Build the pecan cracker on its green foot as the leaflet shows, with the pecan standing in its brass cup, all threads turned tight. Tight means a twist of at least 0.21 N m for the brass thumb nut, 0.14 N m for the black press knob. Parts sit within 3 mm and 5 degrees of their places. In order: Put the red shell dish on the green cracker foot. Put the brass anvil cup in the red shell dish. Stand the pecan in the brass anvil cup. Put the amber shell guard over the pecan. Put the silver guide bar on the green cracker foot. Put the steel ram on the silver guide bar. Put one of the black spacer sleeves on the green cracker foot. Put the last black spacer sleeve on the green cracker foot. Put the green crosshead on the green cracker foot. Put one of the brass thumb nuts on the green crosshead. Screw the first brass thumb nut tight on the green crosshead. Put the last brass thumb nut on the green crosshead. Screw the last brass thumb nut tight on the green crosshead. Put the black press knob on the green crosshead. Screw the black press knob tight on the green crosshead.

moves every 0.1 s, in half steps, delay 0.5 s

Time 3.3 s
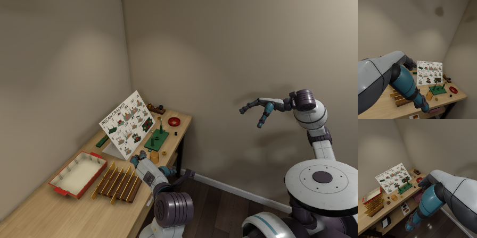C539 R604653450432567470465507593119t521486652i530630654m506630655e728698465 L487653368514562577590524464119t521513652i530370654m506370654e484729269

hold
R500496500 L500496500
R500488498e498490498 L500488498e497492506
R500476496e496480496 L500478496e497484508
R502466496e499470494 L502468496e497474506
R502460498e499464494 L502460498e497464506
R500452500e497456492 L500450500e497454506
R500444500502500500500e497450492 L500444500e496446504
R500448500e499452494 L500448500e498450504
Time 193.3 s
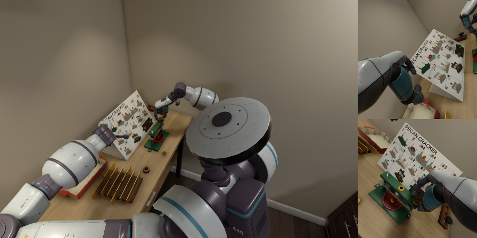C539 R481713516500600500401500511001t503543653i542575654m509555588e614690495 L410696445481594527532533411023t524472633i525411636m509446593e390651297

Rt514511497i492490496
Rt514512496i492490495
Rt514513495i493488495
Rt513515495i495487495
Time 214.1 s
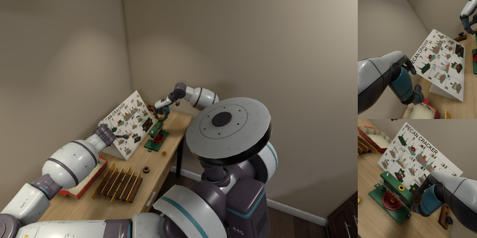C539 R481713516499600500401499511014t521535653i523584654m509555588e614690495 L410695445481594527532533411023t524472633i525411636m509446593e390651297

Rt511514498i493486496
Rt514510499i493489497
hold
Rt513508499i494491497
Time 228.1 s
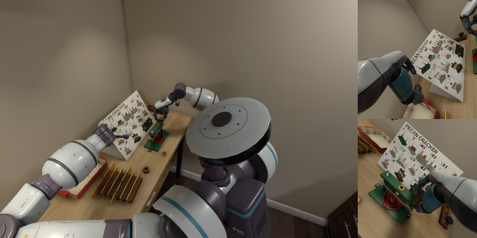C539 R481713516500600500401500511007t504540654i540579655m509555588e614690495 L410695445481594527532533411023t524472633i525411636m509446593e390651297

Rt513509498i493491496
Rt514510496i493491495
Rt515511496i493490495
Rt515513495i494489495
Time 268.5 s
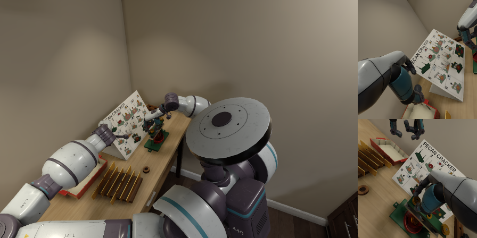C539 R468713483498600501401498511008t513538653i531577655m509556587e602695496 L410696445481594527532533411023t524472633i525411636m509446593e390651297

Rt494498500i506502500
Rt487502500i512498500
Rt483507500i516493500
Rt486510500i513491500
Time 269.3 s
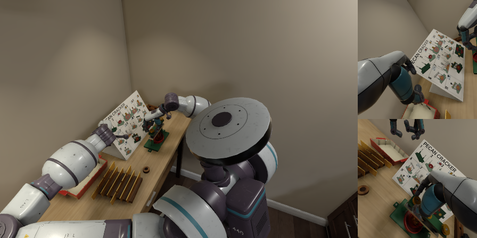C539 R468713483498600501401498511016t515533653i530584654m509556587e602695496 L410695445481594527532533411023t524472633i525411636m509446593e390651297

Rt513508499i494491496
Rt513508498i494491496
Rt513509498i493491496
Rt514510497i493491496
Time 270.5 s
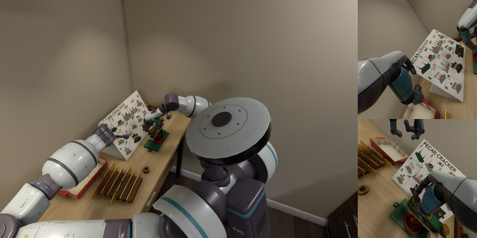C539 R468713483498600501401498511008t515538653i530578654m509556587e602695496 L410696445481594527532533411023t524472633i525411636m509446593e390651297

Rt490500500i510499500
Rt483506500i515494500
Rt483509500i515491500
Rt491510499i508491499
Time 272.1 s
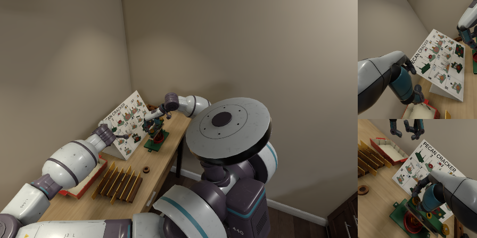C539 R468713483498600501401498511002t508542653i537573654m509556587e602695496 L410696445481594527532533411023t524472633i525411636m509446593e390651297

Rt503498500i499502500
Rt501495499i500505500
Rt498496499i501505500
Rt492499500i507502500
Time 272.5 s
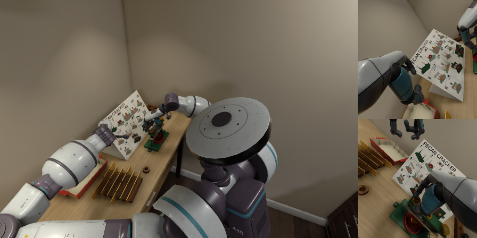C539 R468713483498600501401498511009t516537653i528578654m509556587e602695496 L410696445481594527532533411023t524472633i525411636m509446593e390651297

Rt485504500i513496500
Rt483508500i516492500
Rt488510500i512490500
Rt498511500i504490499
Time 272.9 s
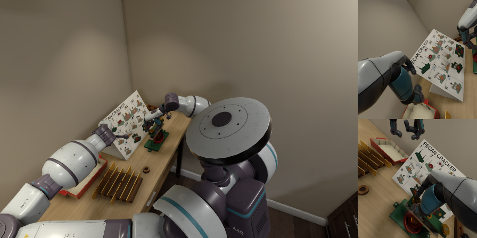C539 R468713483498600501401498511014t522535653i524582654m509556587e602695496 L410696445481594527532533411023t524472633i525411636m509446593e390651297

Rt507513499i495487497
Rt512514498i492486495
Rt513509499i493491497
Rt513508499
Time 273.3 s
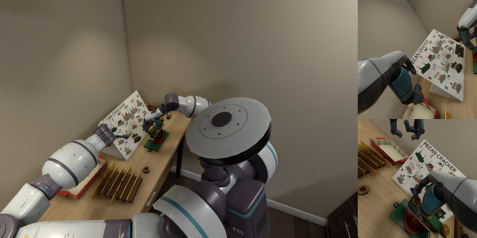C539 R468713483498600501401498511012t508536653i537580655m509556587e602695496 L410695445481594527532533411023t524472633i525411636m509446593e390651297

Rt514508498i494491496
Rt514510498i494491496
Rt514511497i493491495
Rt515512496i493490495
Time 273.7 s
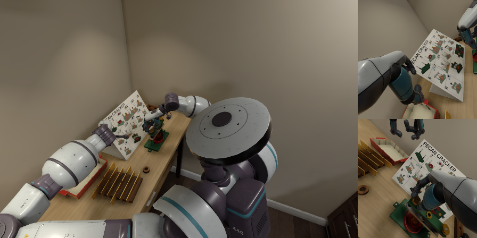C539 R468713483498600501401498511000t505545653i539571654m509556587e602695496 L410695445481594527532533411023t524472633i525411636m509446593e390651297

Rt514513495i493489495
Rt513514495i494487495
R500500498t512515495
Rt504499500i497502500
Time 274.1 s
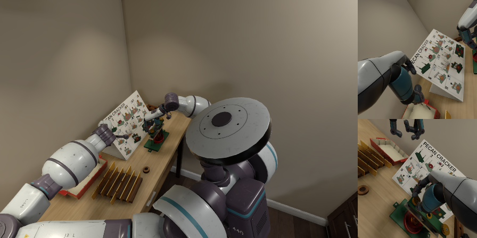C539 R468713483498600501401498511004t509541653i536574654m509556587e602695496 L410696445481594527532533411023t524472633i525411636m509446593e390651297

Rt501497500i499504500
Rt500496500i500505500
Rt495498500i504503500
Rt488501500i511499500
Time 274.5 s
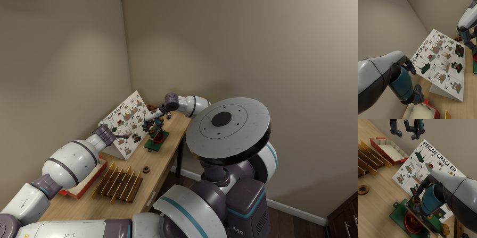C539 R468713483498600501401498511010t518537653i527579654m509556587e602695496 L410696445481594527532532411023t524472633i525411636m509446593e390651297

Rt484506500i516493500
Rt485509500i515491500
Rt493510499i506490499
Rt504513499i498489498
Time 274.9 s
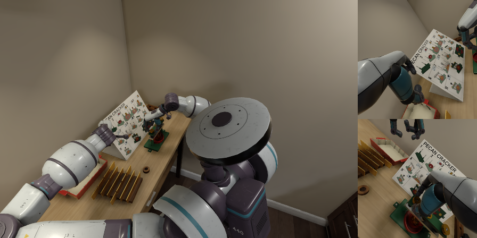C539 R468713483498600501401498511015t521534653i524583654m509556587e602695496 L410695445481594527532533411023t524472633i525411636m509446593e390651297

Rt511515498i492486496
Rt514510499
Ri494491497
Rt513508499i494491497
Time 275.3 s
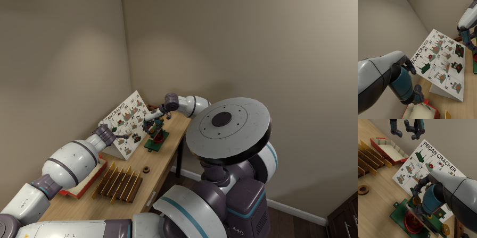C539 R468713483498600501401498511009t505537653i540578654m509556587e602695496 L410696445481594527532533411023t524472633i525411636m509446593e390651297

Rt513509498
Rt514510497i493491496
Rt515511496i493491495
Rt515513496i493490495
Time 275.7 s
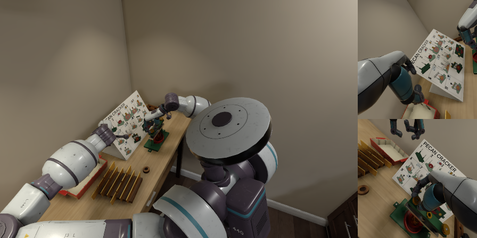C539 R468713483498600501401498511000t505544653i539571654m509556587e602695496 L410695445481594527532533411023t524472633i525411636m509446593e390651297

Rt514514495i494488495
Ri495487496
Rt505500500i495501500
Rt502498500i498503500
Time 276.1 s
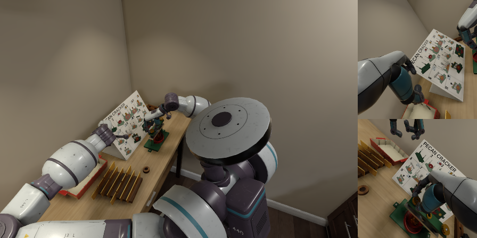C539 R468713483498600501401498511004t510540653i535574655m509556587e602695496 L410696445481594527532533411023t524472633i525411636m509446593e390651297

Rt501496500i500505500
Rt498497500i503503500
Rt492499500i509500500
Rt485505500i514495500
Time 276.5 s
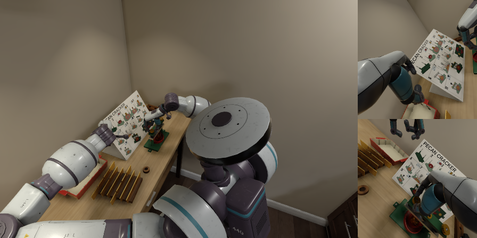C539 R468713483498600501401498511010t519537653i526579654m509556587e602695496 L410696445481594527532532411023t524472633i525411636m509446593e390651297

Rt483509500i515492500
Rt489510499i510491499
Rt499511499i501490498
Rt509513499i495487497
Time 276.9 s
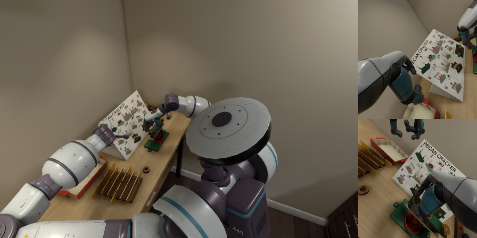C539 R468713483498600501401498511016t521533653i524584654m509556587e602695496 L410695445481594527532533411023t524472633i525411636m509446593e390651297

Rt512514498i492486496
Rt513509500i494491498
Rt513508499i494491497
Rt514508498i494491496
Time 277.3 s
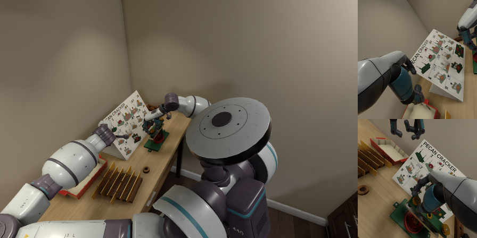C539 R468713483498600501401498511006t503540653i541577654m509556587e602695496 L410695445481594527532533411023t524472633i525411636m509446593e390651297

Rt514510497i493491495
Rt515511496i493491495
Rt515512496i493490495
Rt514514496i494489496
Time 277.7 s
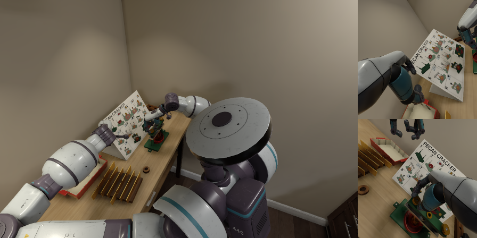C539 R468713483498600501401498511000t505544653i538572654m509556587e602695496 L410695445481594527532533411023t524472633i525411636m509446593e390651297

Rt513515496i495487496
Ri497486496
Rt503499499i497502500
Rt501496499i499504500
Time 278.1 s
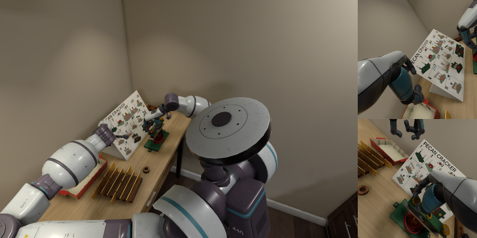C539 R468713483498600501401498511005t510540653i534575654m509556587e602695496 L410696445481594527532533411023t524472633i525411636m509446593e390651297

Rt500495499i501505499
Rt494498500i506502500
Rt487502500i512498500
Rt483508500i516493500
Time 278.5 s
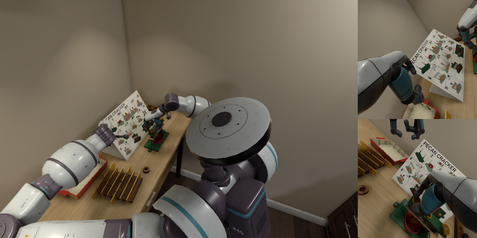C539 R468713483498600501401498511010t521537654i525580654m509556587e602695496 L410696445481594527532533411023t524472633i525411636m509446593e390651297

Rt485510500i513491500
Rt495511500i505490499
Rt506513499i497488498
Rt512514498i492486496
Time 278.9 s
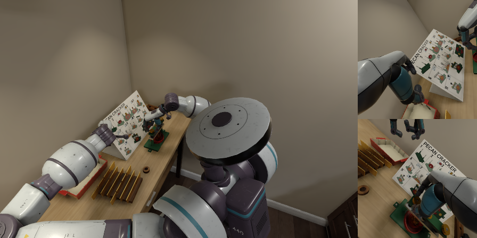C539 R468713483498600501401498511017t520532653i526584654m509556587e602695496 L410695445481594527532533411023t524472633i525411636m509446593e390651297

Rt514509499i494490497
Ri494491497
Rt514508499i494491497
Rt513509498i493491496
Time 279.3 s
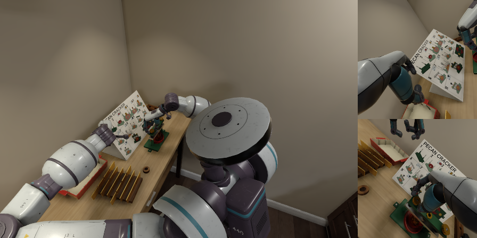C539 R468713483498600501401498511003t502541653i542575654m509556587e602695496 L410695445481594527532533411023t524472633i525411636m509446593e390651297

Rt514510497i493491495
Rt515512496i493490495
Rt515513495i493489495
Rt514514495i494488495
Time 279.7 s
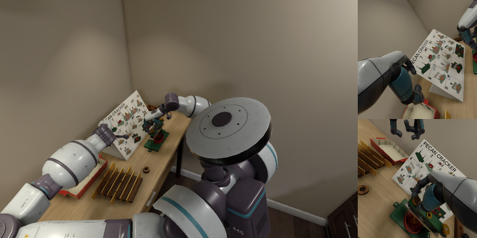C539 R468713483498600501401498511000t507543653i539572654m509556587e602695496 L410695445481594527532533411023t524472633i525411636m509446593e390651297

Rt512515495
Rt504500500i497501500
Rt501497500i498504500
Rt500496500i499505500
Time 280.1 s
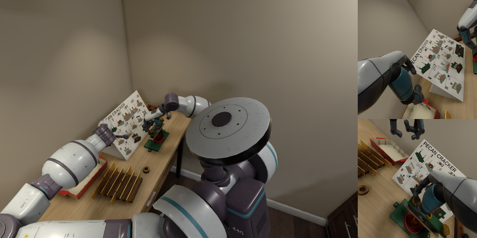C539 R468713483498600501401498511007t512539653i532577654m509556587e602695496 L410696445481594527532533411023t524472633i525411636m509446593e390651297

R500500500t497497500i503503500
Rt490500500i510499500
Rt484506500i515494500
Rt484510500i515491500
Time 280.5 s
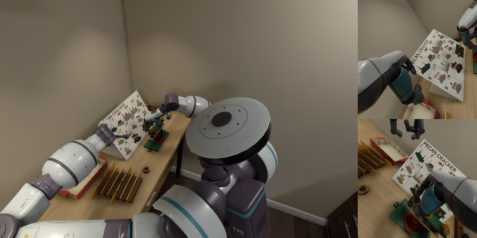C539 R468713483498600501401498511011t521536653i524580654m509556587e602695496 L410696445481594527532533411023t524472633i525411636m509446593e390651297

Rt491510500i508491500
Rt502512499i500489498
Rt510514498i494486496
Rt512514498i492486496
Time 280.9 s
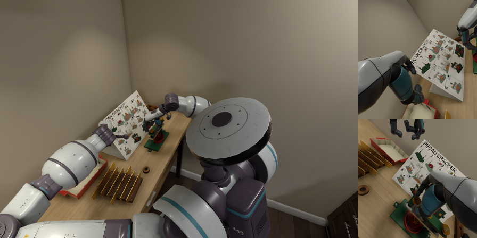C539 R468713483498600501401498511017t517533653i528584654m509556587e602695496 L410695445481594527532533411023t524472633i525411636m509446593e390651297

Rt513508499i494491497
Rt514508499i494491497
Rt514508498i494491496
Rt514510497i493491495
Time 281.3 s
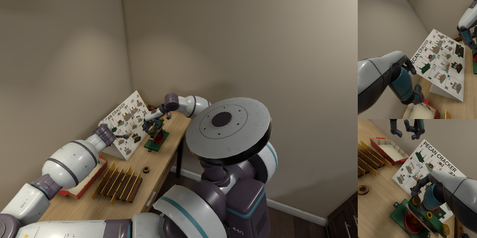C539 R468713483498600501401498511001t503543653i541573654m509556587e602695496 L410695445481594527532533411023t524472633i525411636m509446593e390651297

Rt515511496i493490495
Rt515512496i493490495
Rt514513496i493488496
Rt513515496
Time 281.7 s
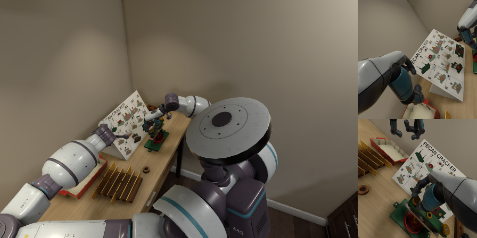C539 R468713483498600501401498511001t507543653i538572654m509556587e602695496 L410695445481594527532533411023t524472633i525411636m509446593e390651297

Ri497486496
Rt503498499i498502499
Rt500495499i499505499
Rt498496499i502504499
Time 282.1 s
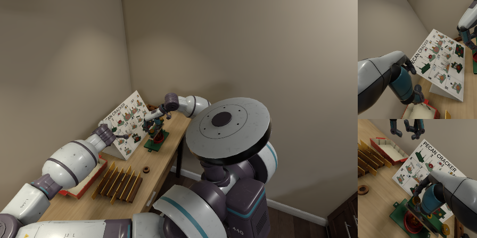C539 R468713483498600501401498511008t514538653i531577654m509556587e602695496 L410696445481594527532533411023t524472633i525411636m509446593e390651297

R500500500t492499500i507502500
Rt486504500i514497500
Rt483508500i516492500
Rt488510500i512490500
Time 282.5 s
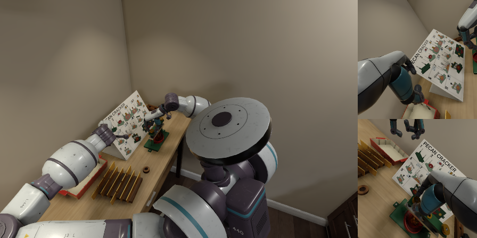C539 R468713483498600501401498511010t522537653i524580655m509556587e602695496 L410695445481594527532533411023t524472633i525411636m509446593e390651297

Rt497511500i503490500
Rt507513499i495488498
Rt512514498i492486496
Rt514509500i494490497
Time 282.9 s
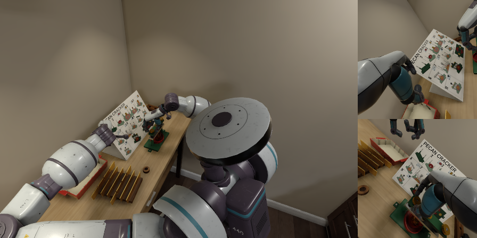C539 R468713483498600501401498511016t514533653i531583654m509556587e602695496 L410695445481594527532533411023t524472633i525411636m509446593e390651297

Rt513508500i494491497
Rt514508499i494491496
Rt514509497i493491495
Rt515510496i493490495
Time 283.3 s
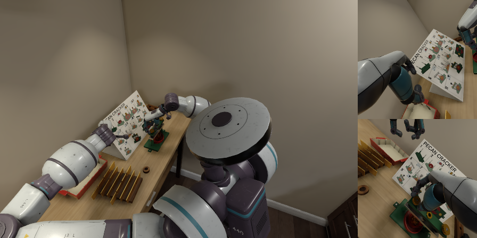C539 R468713483498600501401498511000t504544653i540571654m509556587e602695496 L410695445481594527532533411023t524472633i525411636m509446593e390651297

Rt515511496i493490495
Rt514513496i493489496
Rt513514496i494488496
hold
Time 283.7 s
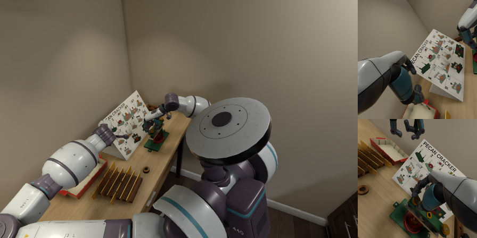C539 R468713483498600501401498511001t507543654i538573655m509556587e602695496 L410695445481594527532533411023t524472633i525411636m509446593e390651297

Rt504499499i497502499
Rt502496499i499504499
Ri500505500
Rt496498500i504503500
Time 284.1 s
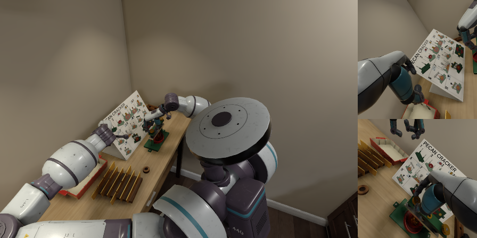C539 R468713484498600501401498511009t515538653i530578654m509556587e602695496 L410696445481594527532532411023t524472633i525411636m509446593e390651297

Rt488501500i511499500
Rt483506500i516493500
Rt484510500i514491500
Rt493510500i506490500
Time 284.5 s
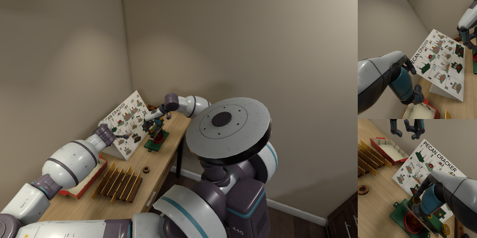C539 R468713483498600501401498511013t521535653i524581654m509556587e602695496 L410696445481594527532533411023t524472633i525411636m509446593e390651297

Rt504512499i498489498
Rt511514498i492486496
Rt514510500
Rt513508500i494491497
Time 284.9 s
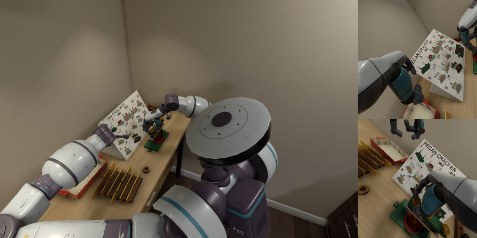C539 R468713483498600501401498511014t511534653i535582654m509556587e602695496 L410695445481594527532533411023t524472633i525411636m509446593e390651297

Rt513508499
Rt513510498i494491496
Rt514510497i493491496
Rt514511496i492490495
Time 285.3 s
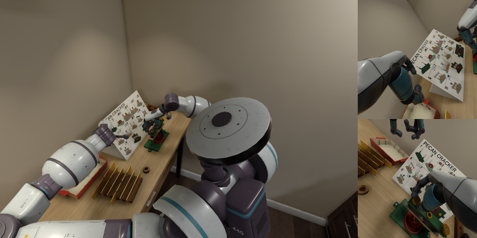C539 R468713483498600501401498511000t505545653i540571654m509556587e602695496 L410696445481594527532533411023t524472633i525411636m509446593e390651297

Rt515512495i493489495
Rt514514495i494488495
Ri495487495
Rt505500500i496501500
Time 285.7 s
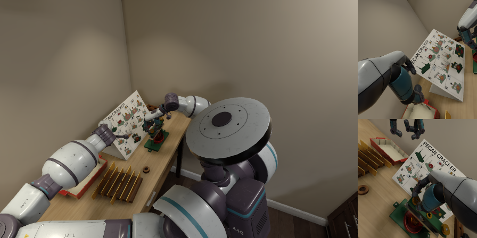C539 R468713483498600501401498511003t508542653i537574654m509556587e602695496 L410696445481594527532533411023t524472633i525411636m509446593e390651297

Rt502498500i498503500
Rt501496500i500505500
Rt498497500i502503500
Rt492499500i509500500
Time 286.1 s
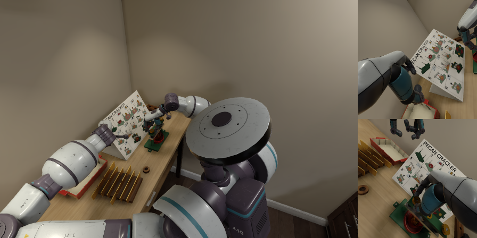C539 R468713484498600501401498511009t517537653i528578654m509556587e602695496 L410696445481594527532532411023t524472633i525411636m509446593e390651297

Rt485504500i515495500
Rt483509500i516491500
Rt489510499i510491499
Rt499512499i501490498
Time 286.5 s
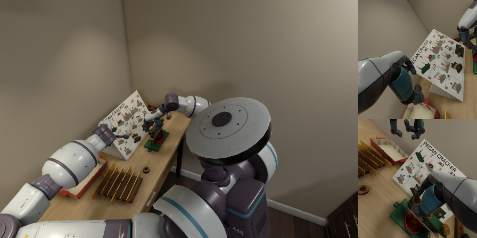C539 R468713483498600501401498511014t521534653i524582654m509556587e602695496 L410695445481594527532533411023t524472633i525411636m509446593e390651297

Rt509514499i494487497
Rt512514498i492486496
Rt513509500i494491498
Rt513508499i494491497
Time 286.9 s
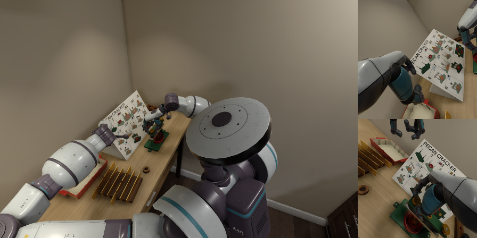C539 R468713483498600501401498511011t507536653i538579654m509556587e602695496 L410696445481594527532533411023t524472633i525411636m509446593e390651297

Rt514508498i494491496
Rt514509497i493491495
Rt515511496i493491495
Rt515512496i493490495
